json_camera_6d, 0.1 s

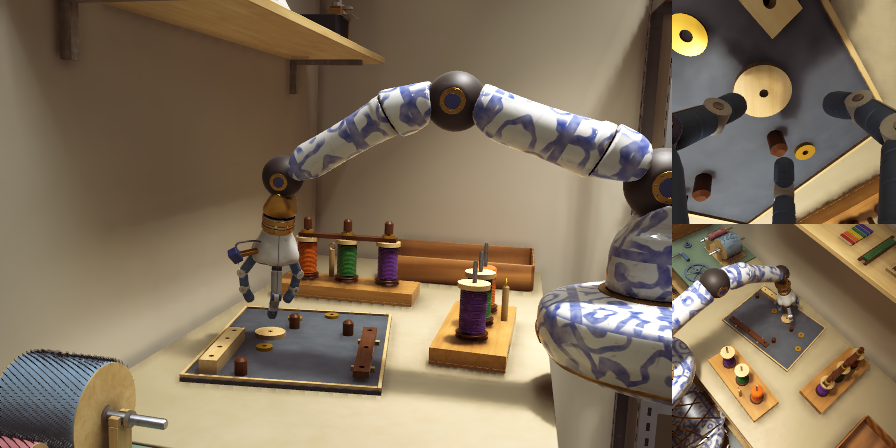R -125 146 1294, -13 92 38, -19 -40 90, 65, tips 0 -40 146, 35 21 147, -36 21 147. Base. Camera 1189, 2 -99 -14
{"arm": {"position": [-0.125, 0.146, 1.294], "rotation": [-0.973, -0.043, -0.225, -0.190, -0.396, 0.898], "gripper": 0.065, "thumb": [0.000, -0.040, 0.146], "index": [0.035, 0.021, 0.147], "middle": [-0.036, 0.021, 0.147]}, "base": [0.000, 0.000, 0.000]}

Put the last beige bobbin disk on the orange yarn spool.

{"arm": {"position": [-0.125, 0.149, 1.291], "rotation": [-0.991, -0.052, -0.123, -0.103, -0.288, 0.952], "gripper": 0.067, "thumb": [0.000, -0.041, 0.146], "index": [0.036, 0.021, 0.147], "middle": [-0.036, 0.021, 0.147]}, "base": [0.000, 0.000, 0.000]}
